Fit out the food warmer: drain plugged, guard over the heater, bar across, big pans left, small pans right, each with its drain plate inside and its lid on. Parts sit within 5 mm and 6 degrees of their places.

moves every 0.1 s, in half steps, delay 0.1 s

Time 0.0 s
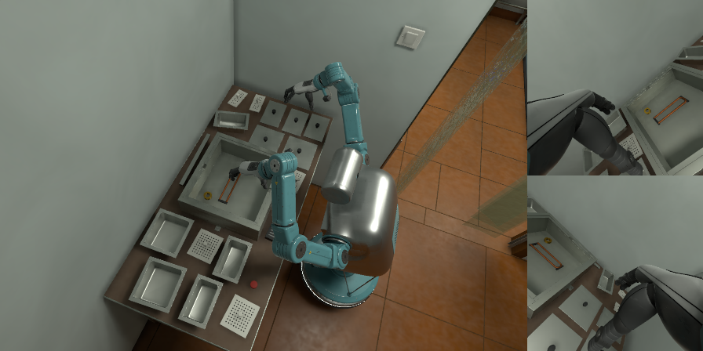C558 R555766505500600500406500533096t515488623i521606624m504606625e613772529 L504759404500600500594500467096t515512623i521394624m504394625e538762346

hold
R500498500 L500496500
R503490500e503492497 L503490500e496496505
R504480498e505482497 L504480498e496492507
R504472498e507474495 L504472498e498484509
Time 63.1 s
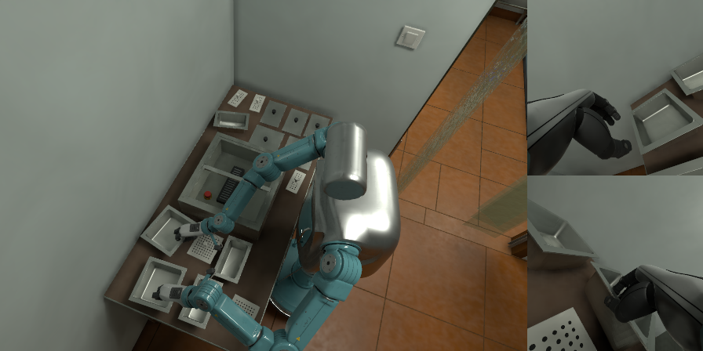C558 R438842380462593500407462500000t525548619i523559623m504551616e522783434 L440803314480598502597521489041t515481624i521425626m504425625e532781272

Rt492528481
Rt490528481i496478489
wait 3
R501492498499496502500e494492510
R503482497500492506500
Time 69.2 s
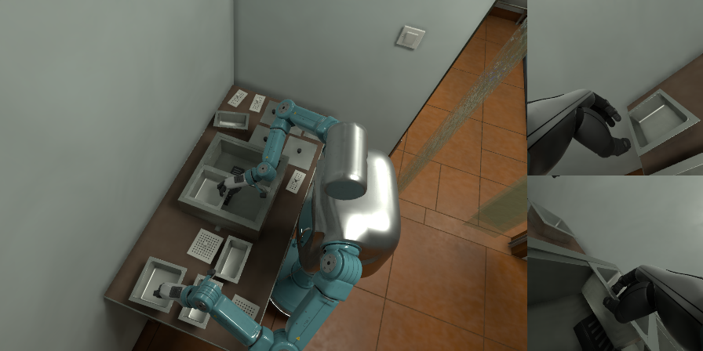C558 R479829428461592496409460490000t526546619i524559623m504551617e545774499 L440805316481598503596519482033t515477624i521430626m504430625e532781272

R498498499t499499499i500502500m500502500 L493532529500534497500t500498500m500501500
R500496500t498497500i500503500m500503501 L492534530498534496500t500493498i500505498m500503499
R503488500t495483503i500512501m499513505 L492534530498536496500t499500500i500501500m500501500
R506476500t491474505i499514502m500518507 L493534529498534496500t500496499i500503499m500502499
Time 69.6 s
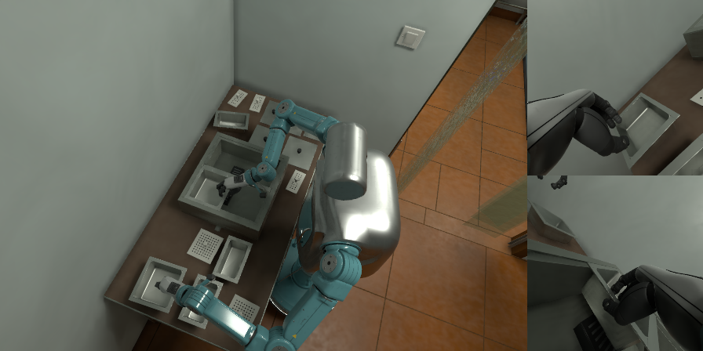C558 R479828427461592496409461490001t525542620i524563623m504555617e544774499 L438812322485599507589516458023t515472623i521435625m504433625e530782274

R504460498t493481504i498510502m500515506 L495538524498528496500t501492498i500505499m500503499
R501446498t495490502i498503501m501508503 L497544519500522497500t500501501i500498501m500499501
R498434506i498499500m500504501e494462513 L498544511501512498500i500496501
R491426516i499499500m500502501e497452519 L499540504500504500500m500498501
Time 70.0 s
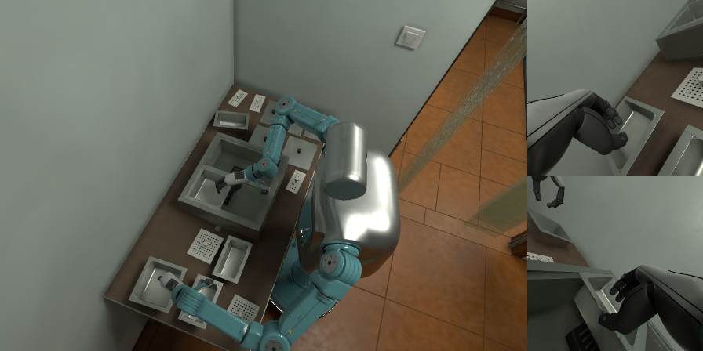C558 R480819427461592496409461490038t517520624i522575626m504572624e544771500 L437821327489599509580514442020t516470623i521435625m504434625e526783278

R480430538501504496500t499500500m500502501 L500524500
R466440560501508493500t499500500
R456462578499510492500
R451484590501510490500 L500500500
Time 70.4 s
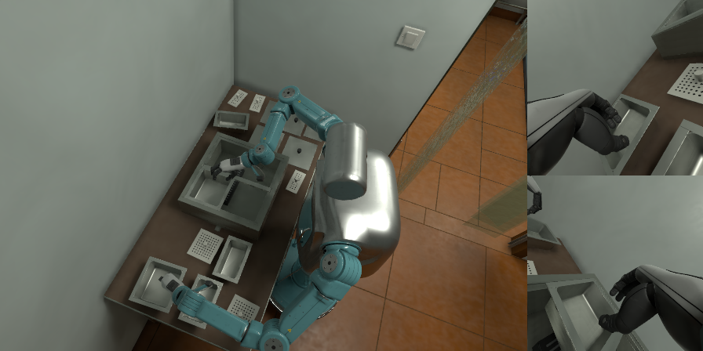C558 R474805437464593497407464493039t515520624i521574626m504574625e545760505 L437825327489599509579514441026t515473625i521433625m504433625e527784280

R451494595501510490500
R454496598499512492500e524470518
R460498601498512490500e519470514
R464498599499512489500
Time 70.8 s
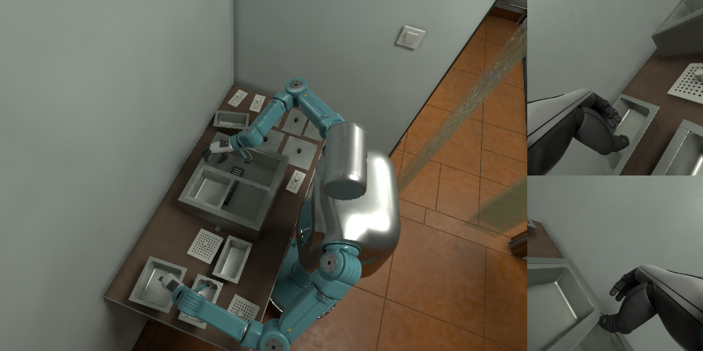C558 R465804457471596500404471501039t515520624i521574626m504574625e551754510 L437825327489599508580514441026t515473625i521433625m504433625e527784280

R470500596501512490500
R475498587499512492500
R481498568500510494500
R486498546501506496500
